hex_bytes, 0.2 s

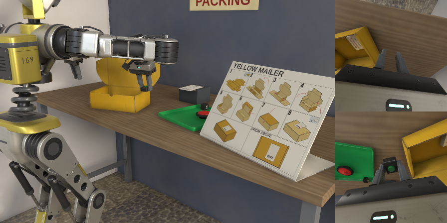R -98 315 1419, 13 97 22, -86 0 51, 33. L -447 300 1604, 15 98 14, -68 0 73, 26. Base. Camera 438, 0 29 96, 100 1 0

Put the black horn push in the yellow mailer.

7D8A668277DC813756C0F800800800800800800C26800800800
